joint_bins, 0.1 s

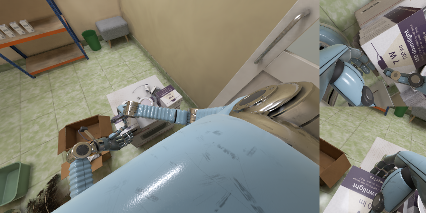R joints 22 18 -44 95 8 -63 63, 460 27 651, -30 32 -90, 95 1 -32, 108, tips 16 23 126, 25 156 127, 7 157 127, -11 157 122, -28 156 103. L joints -4 12 -8 106 50 -81 105, 356 32 687, 13 -99 -1, -2 -1 100, 108, tips 16 -23 126, 24 -154 127, 6 -155 127, -11 -156 122, -28 -156 103. Torso joints 362. Camera 110 -35 1300, 41 -26 -88, -53 -85 0

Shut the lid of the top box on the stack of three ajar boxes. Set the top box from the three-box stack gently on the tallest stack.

129 130 129 132 132 125 126 255 128 128 128 128 128 128 128 127 128 128 128 128 128 128 128 128 128 128 133 127 125 132 255 128 128 128 128 128 128 128 128 128 128 128 128 128 128 128 128
